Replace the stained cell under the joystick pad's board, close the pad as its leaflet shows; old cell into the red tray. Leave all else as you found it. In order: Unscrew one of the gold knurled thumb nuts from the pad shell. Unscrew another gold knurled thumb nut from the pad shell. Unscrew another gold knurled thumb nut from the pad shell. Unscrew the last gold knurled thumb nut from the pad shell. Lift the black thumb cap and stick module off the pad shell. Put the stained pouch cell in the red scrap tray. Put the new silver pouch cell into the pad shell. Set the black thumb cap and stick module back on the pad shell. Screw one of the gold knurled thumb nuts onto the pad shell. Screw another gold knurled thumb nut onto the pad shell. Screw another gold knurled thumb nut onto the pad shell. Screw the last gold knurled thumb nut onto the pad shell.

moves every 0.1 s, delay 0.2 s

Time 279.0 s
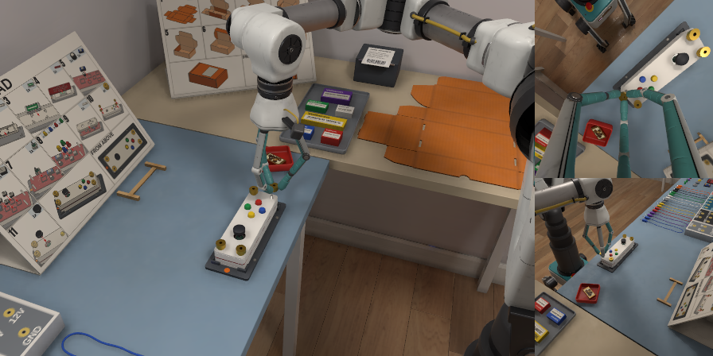C538 R502651435500600500400500498012t500486698i510506698m490506698e565585497

hold
R501499499
hold
hold
R499500499
R498501499
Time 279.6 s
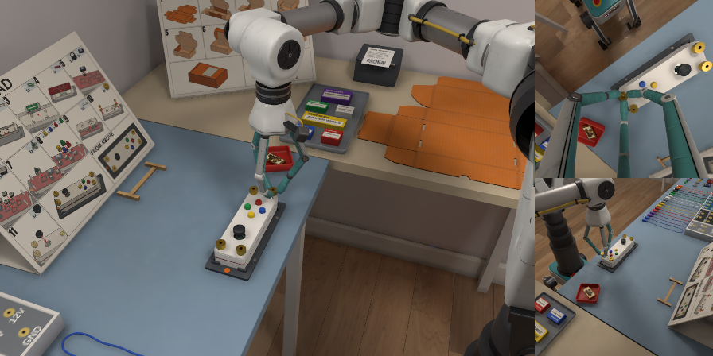C538 R502652435500600500400500492012t500486698i510506698m490506698e565585497

R498503499
R499504499
Rt500510497i491492496m509492496
hold
R501500499
hold
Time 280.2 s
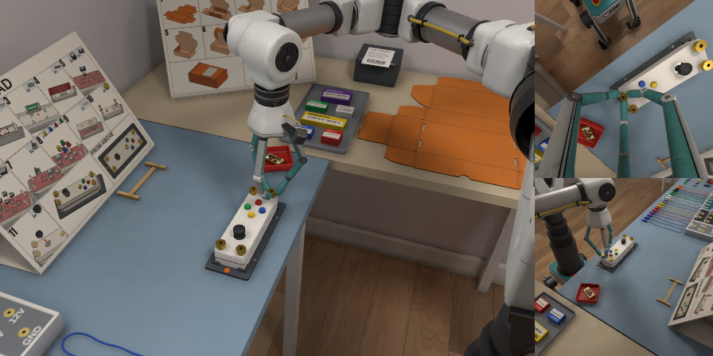C538 R501654435500600500400500492012t500486698i511506698m490506698e565586497

hold
R501499499500525500500e502497501
R502499499500550500500
R502499499500571500500
R501499499500580500500
R501499499500583500500i490494496m508491496
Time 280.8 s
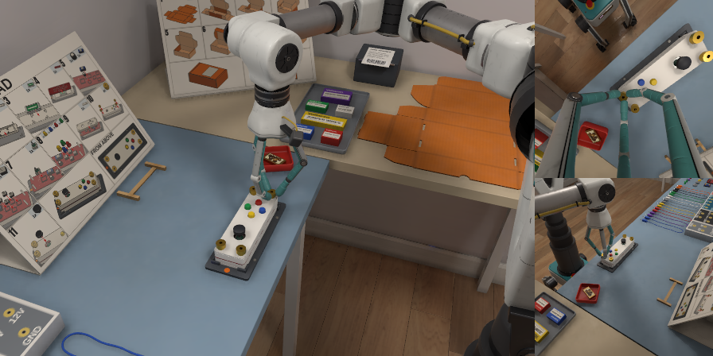C538 R502654435500600500404500529012t500486698i511505698m490506698e565585497

R501499498500585500500e502501501
R501499498500586500500
R500499498500586500500
R500499498500586500500
R500499498500585500500
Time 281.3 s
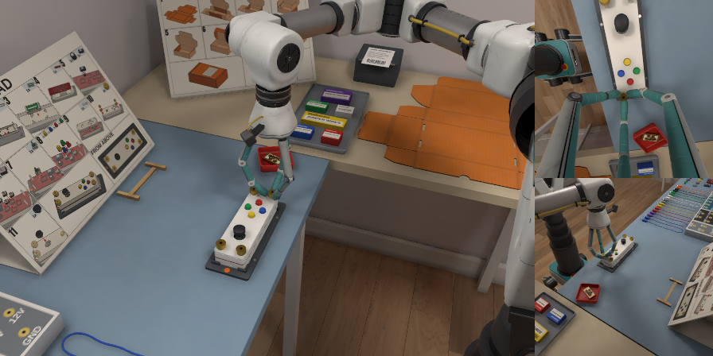C538 R502654435500600500472500596012t500486698i511506698m490506698e565585497

R500499498500585500500e502501501
R500499498500585500500
R500499498500586500500m508490496
R500499499500586500500
R500499499500586500500e502501501
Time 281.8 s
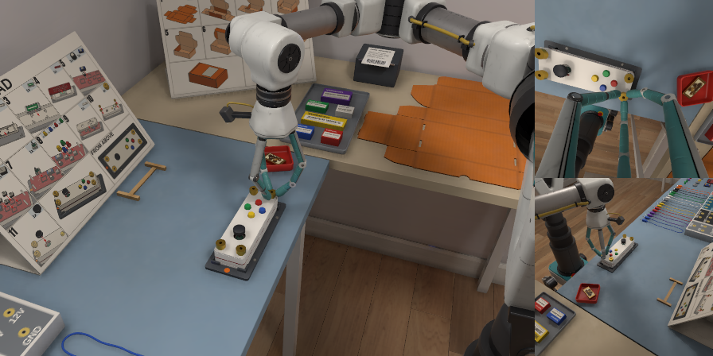C538 R502654435500600500581500558012t500487698i511506698m490507698e565586497

R499499499500586500500
R499499499500586500500
R499499499500586500500
R499500499500586500500e501501500
R500500499500586500500
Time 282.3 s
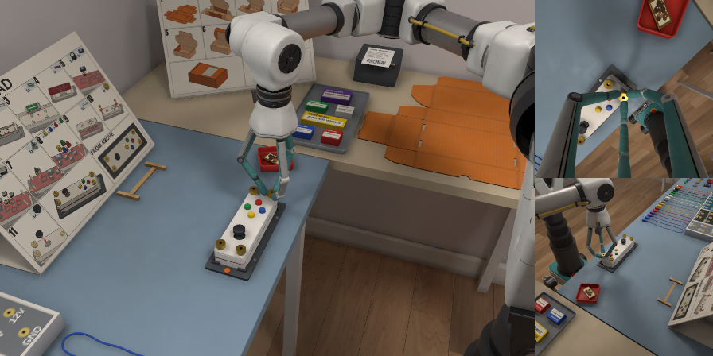C538 R502654435500600500593500462012t500487698i510506698m490506698e565587497

R500500499500586500500
R500499500500585500500
R500499500500585499500e501502501
R500499500500582499500t500507498i493495497m506492497
R500499499500562500500t500502499i497498499m502497499
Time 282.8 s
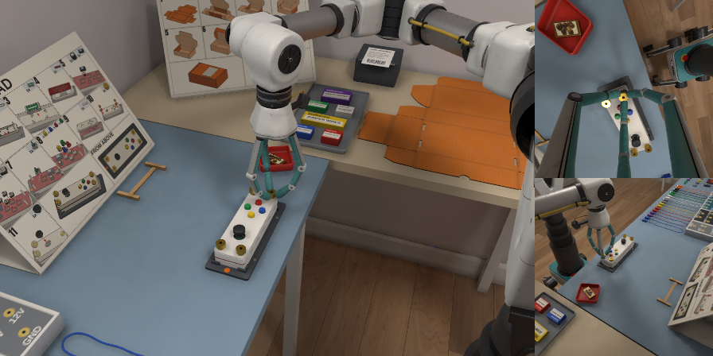C538 R502654435500600500506500400012t500487698i511506698m490506698e565587497

R500498499500534500500t500499500i501500500m499500500
R501498499500492500500t500499500i501501500m499501500
R501497499500457500500t500498500i501501500m498501500
R501497499500433500500t500498500i501501500m498501500
R501497499500421500500e502496501
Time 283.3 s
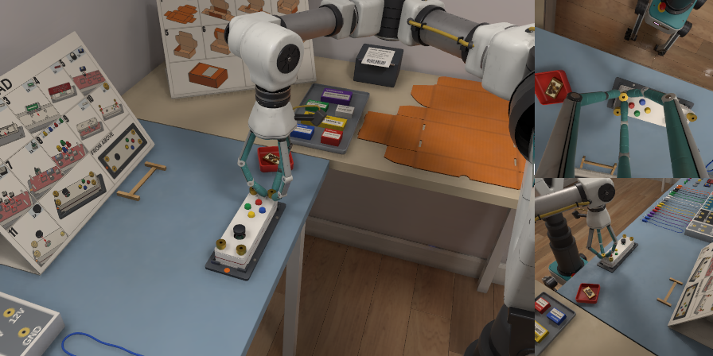C538 R502654435500600500454500411016t500485699i512507699m488508699e565587497

R501497499500417500500t500500499m499500500
R500498499500415500500t500499500i502501500m498500500
R500498498500415501500t500499501m498501501
R500498498500415501500t500498502i503501501m498501501
R500498498500415501500t500499501m498501501e502498501
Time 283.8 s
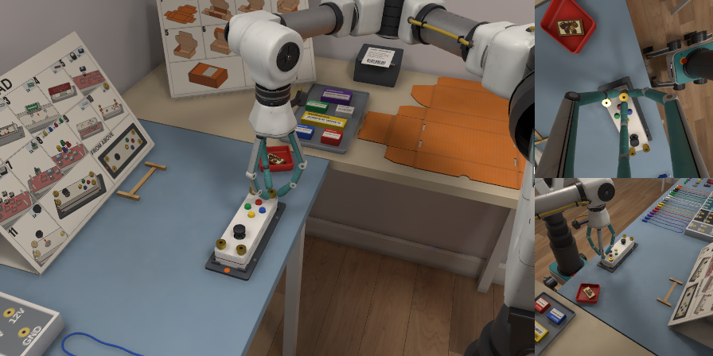C538 R502653435500600500552500414020t500483698i514508699m486508699e565586497

R501498499500414500500t500499500
R501499499500414500500
R501499499500414500500
R500499499500415501500
R500498499500415501500e502498501
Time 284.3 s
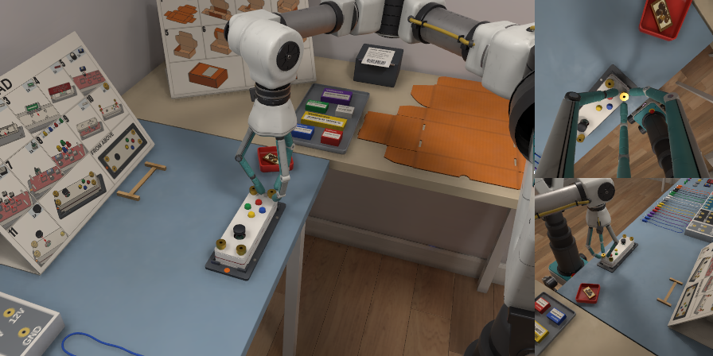C538 R502653435500600500600500509024t500481699i516509700m484509700e565586497

R500498499500415501500i500501500
R501498499500414500500
R501499498500414500500
R501499499500415500500e502499501
R500499498500415500500
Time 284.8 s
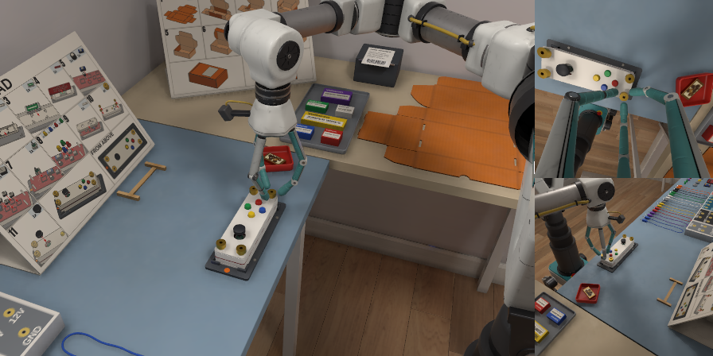C538 R502653435500600500535500594024t500481699i516510700m484509700e565586497

R500499499500415500500
R500499499500414500500
R501500499500414500500
R501500499500414501500e503499501
R501501498500419501500t500502500i497498500m503498500
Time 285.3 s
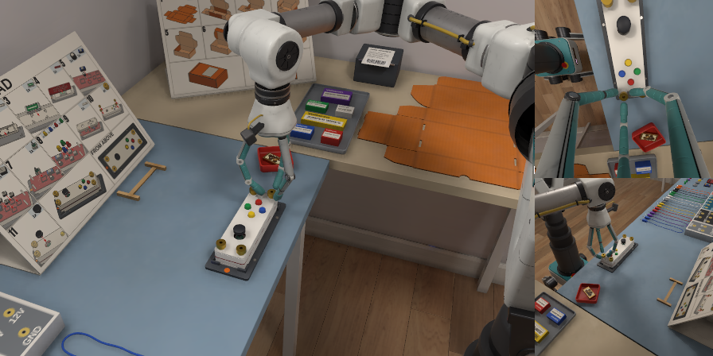C538 R502653435500600500431500573024t500481699i516510700m484509700e565585497

R500501499500439500500t500505500i495497500m505497500
R501502499500463500500
R500501499500482500500t500505500i496497500m504498500
R501501499500497500500t500502499i497498498m504498498
R500500498500522500500t500506497i492495496m509495496
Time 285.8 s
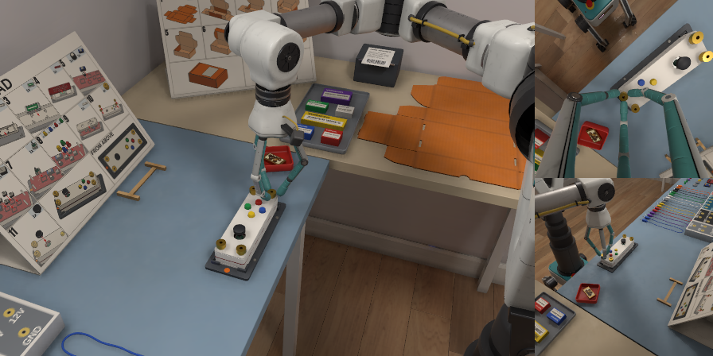C538 R502654435500600500400500496016t500485700i512507700m488507700e565585497

R500500498500548500500i490494496m510494496
R500499498500569500500t500506498i491495497m509495497e502500501
R501499499500579500500
R501499499500583500500t500507498i490497497m509494497
R501499499500585500500t500508498i489496496m510493496
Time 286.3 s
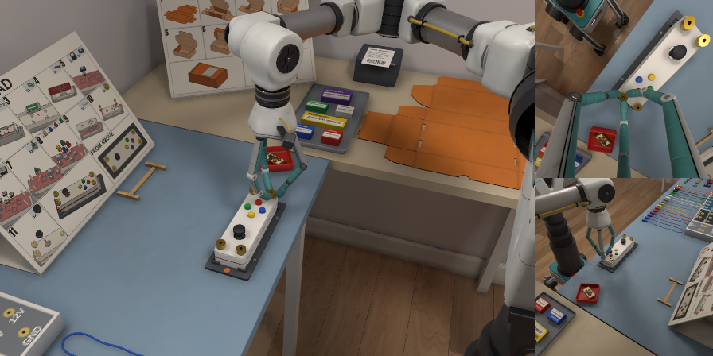C538 R502654435500600500408500539013t500486698i511505699m489506699e565585497

R500499499500586500500t500509497i487495495m511492495
R500499499500586500500i486495495m512491495e502501501
R500499499500586500500t500509497
R500499499500586500500
R500499498500586500500
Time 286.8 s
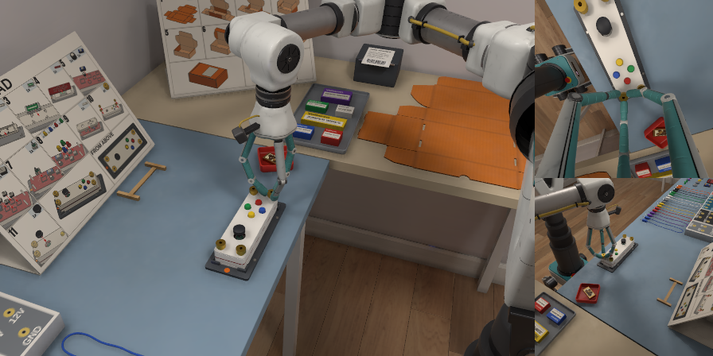C538 R502654435500600500494500600012t500487698i511506699m489506699e565586497

R500499499500586500500
R500499498500585500500e502501501
R500499499500585500500
R500499499500585500500
R500499499500586500500
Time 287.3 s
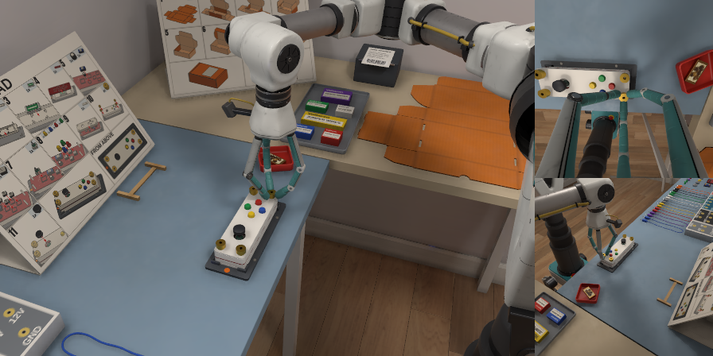C538 R502654435500600500592500539012t500487698i510507699m489506699e565587497

R500499499500586500500e502501501
R500499499500586500500i487493495m514492494
R500499499500586500500
R500499499500586499500
R500499499500586499500
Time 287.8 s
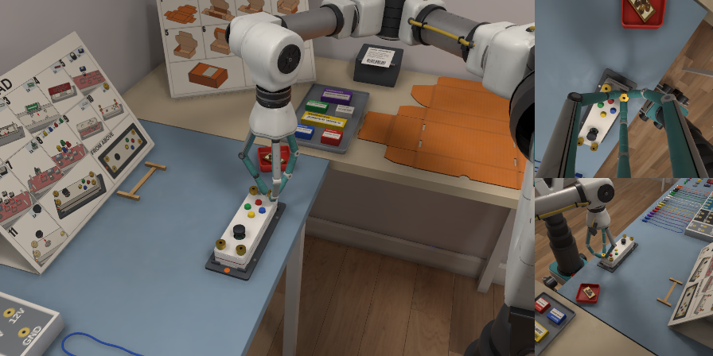C538 R502654435499600500575500434012t500487698i511507699m489506699e565587497

R500499499500585499500e500501500
R501499499500585500500
R501499499500581500500t500506498i490496496m509494496
R501499499500562500500t500502500i496499499m503498499
R501498499500538500500t500499500i501500500m499500500
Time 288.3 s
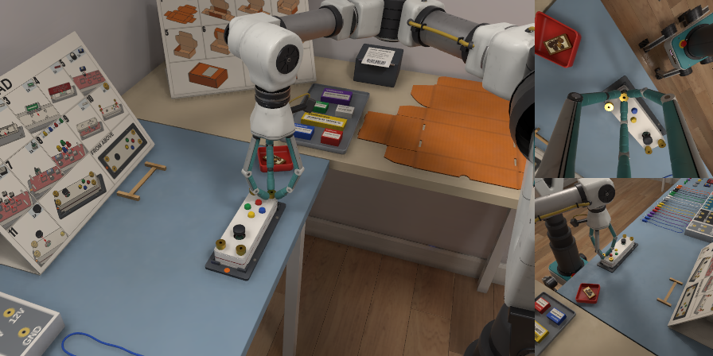C538 R502654435500600500484500401012t500487698i511506699m490506699e565588497

Rt500499500i501501500m499500500
Rt500498500i501501500m498500500
Rt500498500i501502500m498501500
R500499498t500498500i501501500
Rt500500499
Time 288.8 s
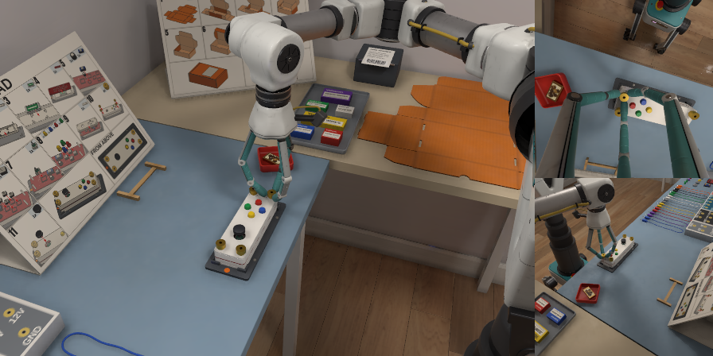C538 R502654435500600500444500417017t500485699i513507699m488507699e565588497

Rt500499500i502501500m498501500
R500499499500496500500t500498501i502501500m498501500
R501498499500475500500m498501500
R501497499500451500500
R501497499501431500500t500499500m499500500e502496501
R501497499501421500500
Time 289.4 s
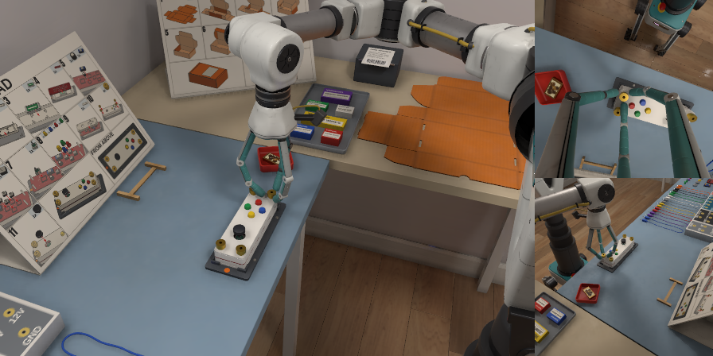C538 R502654435500600500460500408024t500482699i516509699m484509699e565588497

R500497499501417500500
R500498498500415500500
R500499499500415500500
R501499498500414500500e503498502
R501499499500415500500
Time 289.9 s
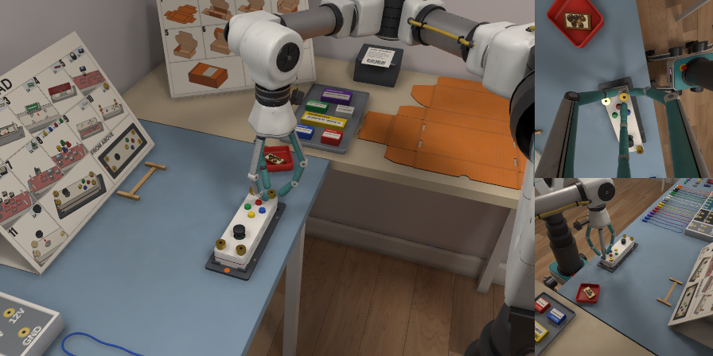C538 R502654435500600500561500421024t500481699i516509699m484509699e565587497

R501498499500414500500
R500498499500415500500
R500498499500414500500
R500498498500415501500e503498502
R501499498500415500500
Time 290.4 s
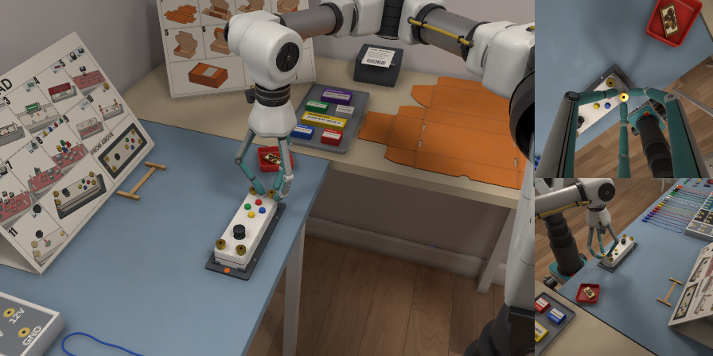C538 R502653435500600500598500520024t500481699i516509699m484509699e565587497

R501499499500415500500
R501498499500414500500
R500498499500414500500
R500498499500414500500e502498501
R500499498500415500500
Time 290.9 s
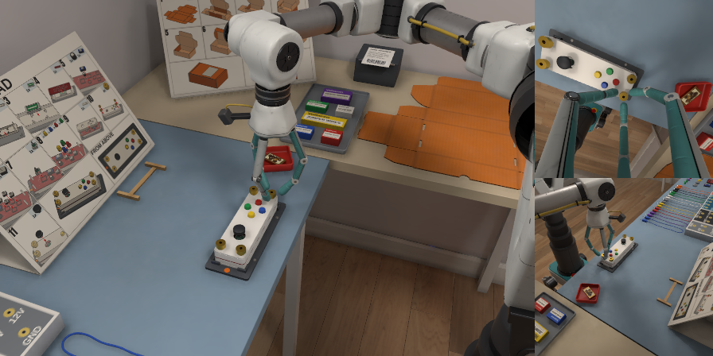C538 R502653435500600500525500597024t500481699i516509699m484509699e565586497

R500499498500415500500
R501499498500415500500
R501500499500415500500
R501500499500414500500e502499501
R501501499500418500500t500502500i498499500m502499500
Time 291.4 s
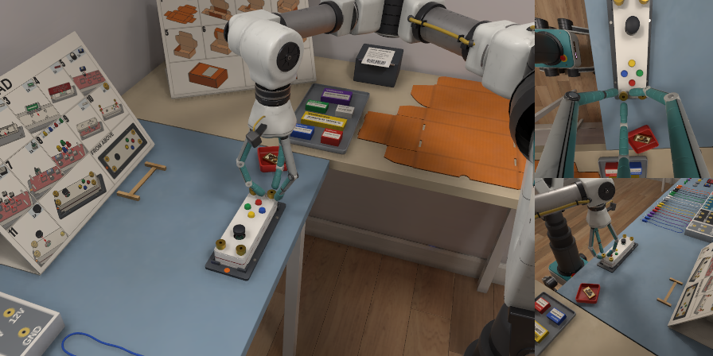C538 R502653435500600500424500565024t500481699i516509699m484509699e565586497

R500501499500439500500t500504500i496498500m504498500
R501502499500463500500
R501501499500482500500t500504500i496498500m504498500
R501501499500496500500t500501500i500499500m500499500
R501500499500522500500t500503499i495497498m505497498
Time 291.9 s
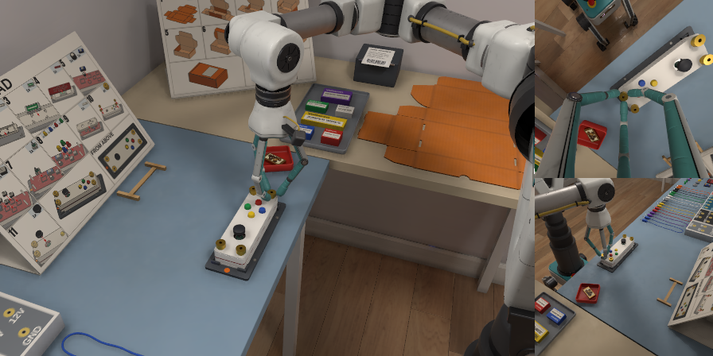C538 R502654435500600500400500495016t500485699i512508700m488507699e565586497

R500500499500548500500t500505498i492495497m508496497
R500499499500569499500t500506498i490494497m509495497
R500499499500580499500i491495497m507495497e501500500
R500499498500584500500t500506498i490496497m506494497
R501499498501585500500t500508498i489495496m507493497
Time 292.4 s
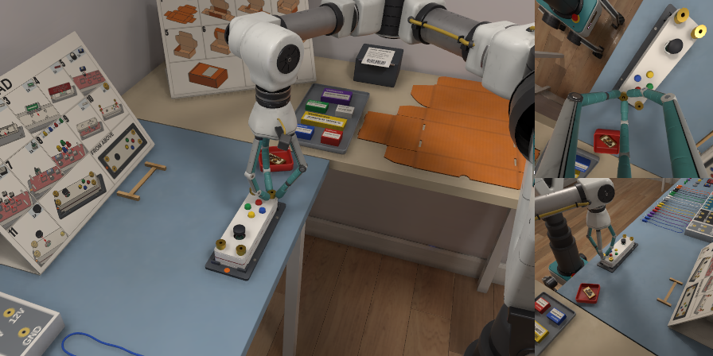C538 R502654435500600500413501549013t500486699i511506699m490507699e565586497

R501499498501585500500t500509497i488495495m509492496
R501499499500585500500i488494495m510492496
R500499499500586500500i488493495m510491496e502501501
R500499499500586500500
R500499499500586500500
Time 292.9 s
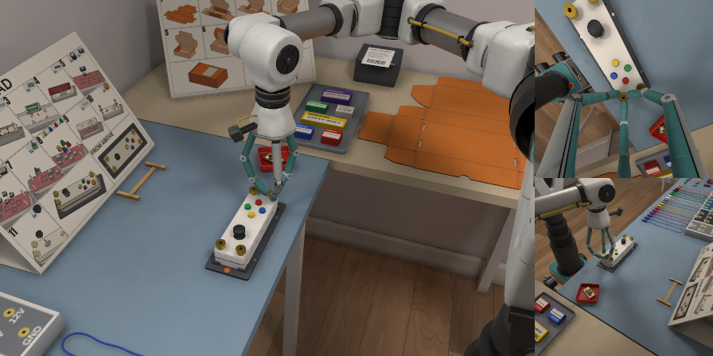C538 R502654435500600500505500600012t500487699i510506699m490506699e565587497

R500499498500586500500
R500499498500586500500
R500499498501585500500e501501501
R500499498501585500500
R500499499501585500500
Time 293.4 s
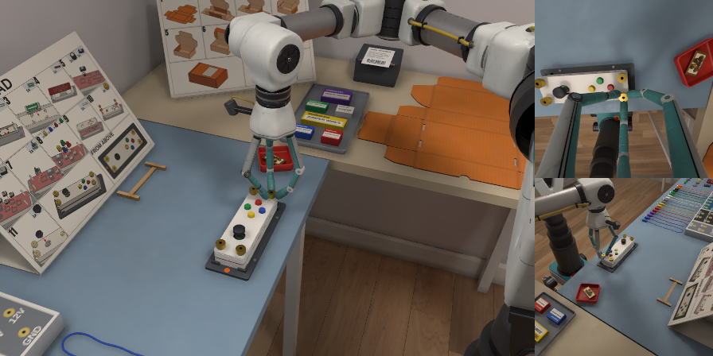C538 R502654435500600499592500538012t500487698i510507699m489506699e565588497

R500499499500586500500
R500499499500586500500
R500499499500586500500i490492495m511490495e503502501
R500499499500586500500
R500499499500586500500
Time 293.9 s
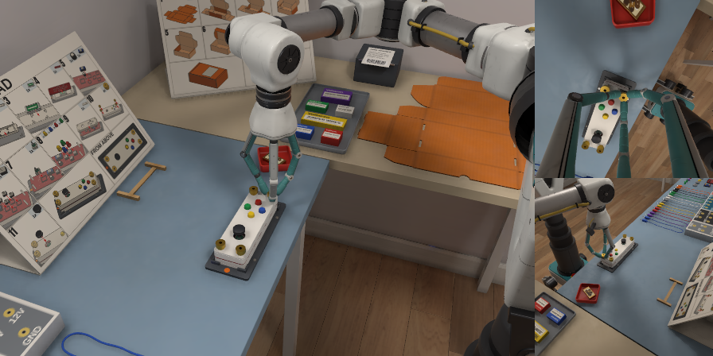C538 R502655435500600500575500434012t500487698i510507699m489506699e565588497

R500500499500586500500
R500499500500586500500e502501501
R500499499500581499500t500506498i491494497m507493497
R501499499500561499500t500502499i497498499m502498499
R501498499500533500500t500499500i500501500m499500500
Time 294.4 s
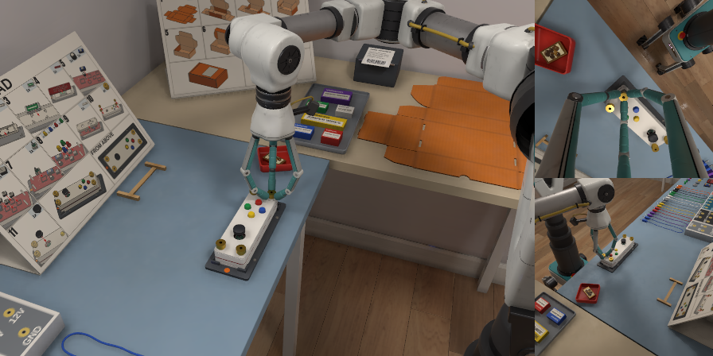C538 R502655435500600500473500404012t500487698i511506699m490506699e565589497

R501497499500493500500t500499500i501501500m499501500
R501497499500458500500t500498500i501501500m498501500
R500496499500433500500t500498500i502501500m498501500
R500497499500421500500
R500497499500416500500e501496501
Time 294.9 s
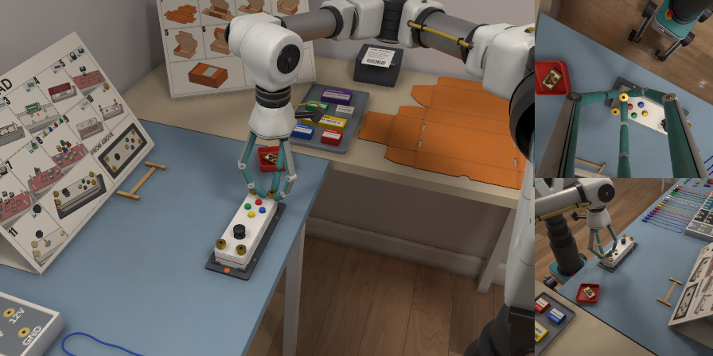C538 R502654435500600500478500403018t500484699i513508699m488508699e565589497

R501498499500415500500t500499500i502501500m498501500
R501498499500415501500m497501500
R501498498500415501500t500498500i502501500
R501499498500415501500t500499501
R500499498500414501500t500499501e502497501
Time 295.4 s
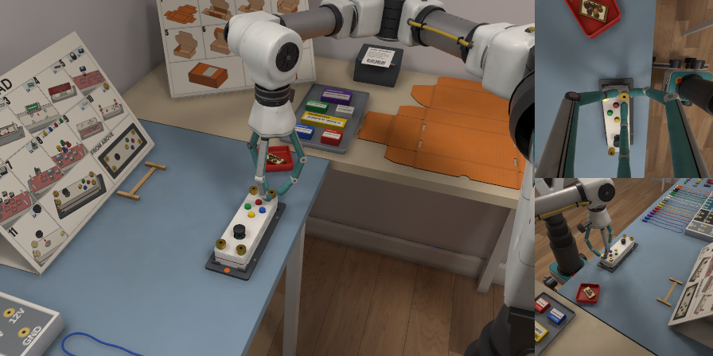C538 R502654435500600500577500436023t500482699i516509699m484509699e565588497

R500499499500414500500
R500498499500414500500
R501499499500415500500
R501499499500415501500
R501499499500415501500
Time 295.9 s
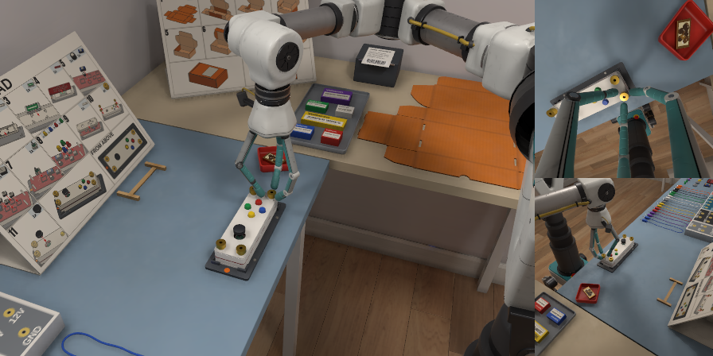C538 R502654435500600500591500542024t500481700i516509699m484509699e565587497

R501498499500415501500e502497501
R500498498500415500500
R500498498500414500500
R500498498500414500500
R501499499500414500500
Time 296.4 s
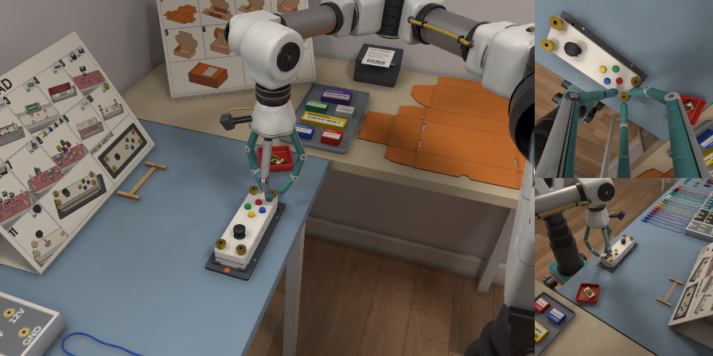C538 R502653435500600500503500600024t500481700i516509699m484509699e565586497

R501499499500415500500e502498501
R500500499500415500500
R500500499500415500500
R500501499500418500500t500503500i498499501m501499501
R501502499500438500500t500505500i496498501m503498501
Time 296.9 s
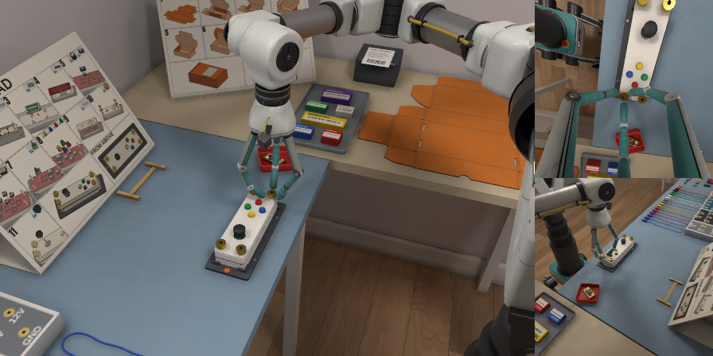C538 R502653435500600500411500546024t500481700i516509699m484509699e565586497

R501502499500461500500t500505500i496498500m504498500
Rt500505500i495498500m505497500
Rt500503499i496498498m504498498
Rt500507497i491495496m508495496
Rt500509496i489493495m511494495
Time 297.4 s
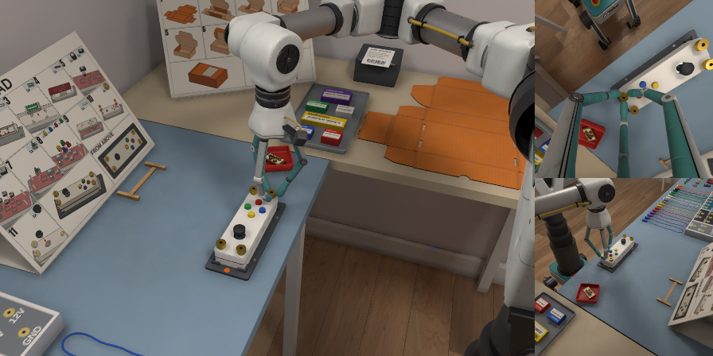C538 R502654435500600500400500492015t500486700i512507700m488507700e565586497

hold
R500499498
hold
Rt500506498i492495497m508497498
hold
R500499498i492494497
Rt500506498
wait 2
R500499498500525500500
R500499498500550500500e502499501
R500499498500571500500
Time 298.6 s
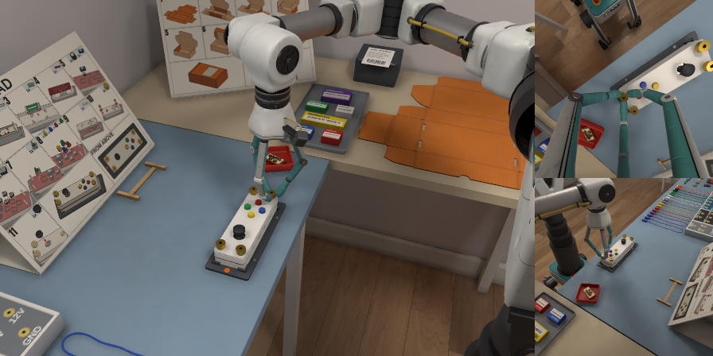C538 R502655435500600500400500492013t500487699i511506699m489506699e564586497

R500499498500580500500t500508498i490495497m509495497
R500499499500584500500t500509497i488496496m510492496
R500499499500585500500t500509497i487498496m510490495
R500499499500586500500m510489495e503501501
R501499499501586500500
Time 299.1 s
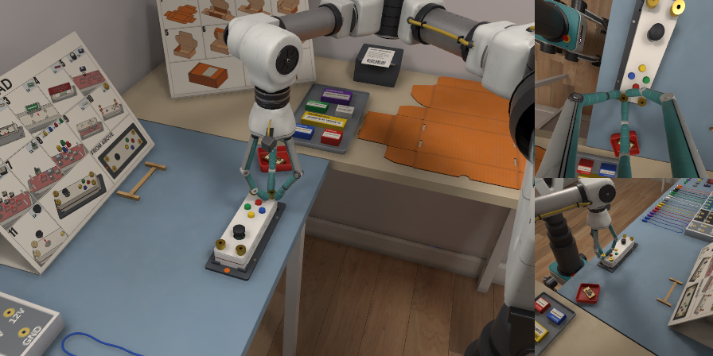C538 R502655434500600500433501574012t500488699i511503699m490508699e565587497

R501499499501586500500
R501499499500585500500
R501499499500585500500
R500499499500586500500e502502501
R500499498500586500500i487498495m511489494
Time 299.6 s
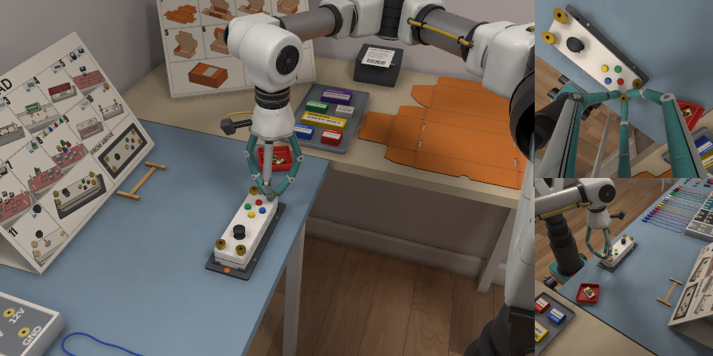C538 R502655435500600500538500593012t500488698i510505699m489508699e565587497

R500499498500586500500
R500499498500586500500
R501499498500585500500
R500499498500585500500t500507498m511488495e501501500
R500499498500585500500
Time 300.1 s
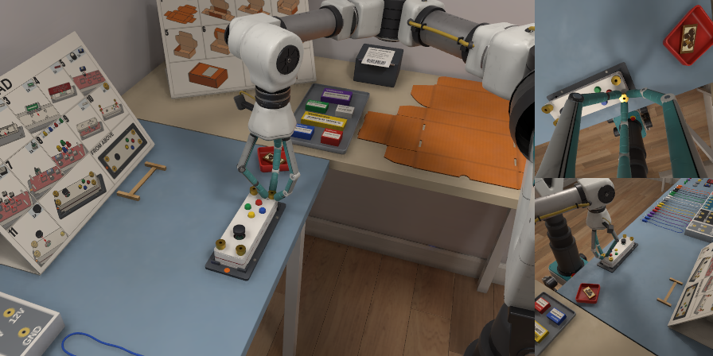C538 R502655435500600500600500506012t500489698i510506698m489508699e565588497

R500499498500586500500
R500499497500586500500
R500499497500586500500
R499499497500586500500i486498496e500502500
R499499498500586500500
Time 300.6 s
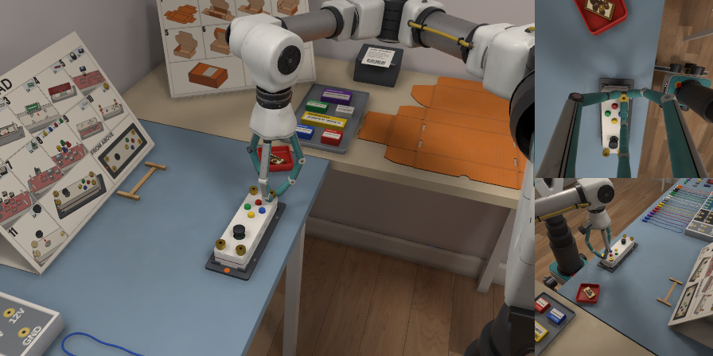C538 R502655435500600500549500413012t500488699i511505698m489507699e565589497

R499499498500582500500t500506498i490499497m508492496
R499499498500561500500t500502499i497500499m503497499
R499498499500533500500t500499500i501500500m500501500
R499497499500492500500t500499500i501501500m499501500
R500497499500457500500t500499500i501502500m498501500
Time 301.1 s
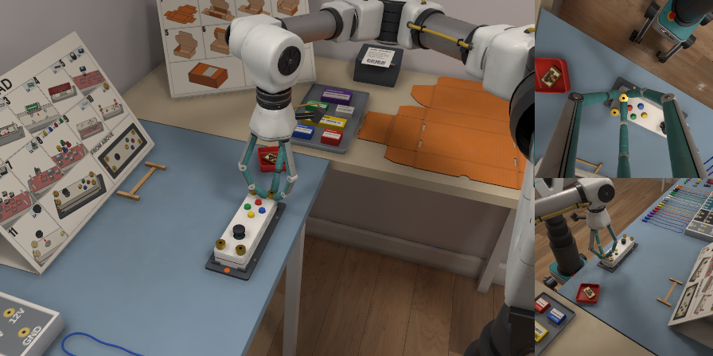C538 R502655435500600500449500414014t500486699i512505699m489507699e564590496

R500496499500433500500t500498500i501502500m497501500e503496502
R500497499500421500500e503495502
R501497499500417500500m499500500
R501498499500416500500
R501498499500415500500
